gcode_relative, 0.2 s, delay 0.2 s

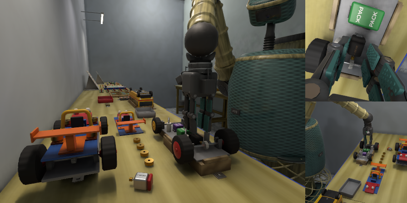R 538 262 97, 0 0 -100, -99 -10 0, 32. Camera 758 681 246, -21 -96 -18, -98 21 0

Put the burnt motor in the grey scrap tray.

G91 G1 X0.3 Y-0.6 Z-8.7
